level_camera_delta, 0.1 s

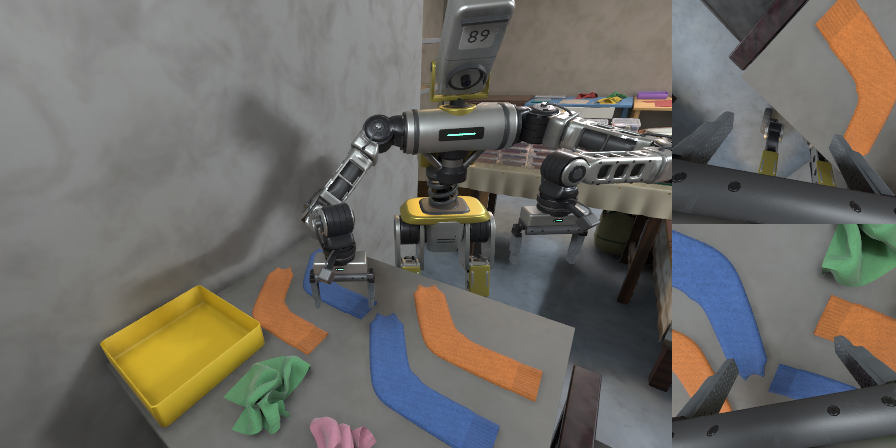R -23 498 583, 0 100 0, -100 0 9, 110. L 429 442 621, 0 100 0, -100 0 9, 110. Base. Camera 637, -4 45 89, 100 8 0

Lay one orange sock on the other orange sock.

R500500500 L500500500 B508500500
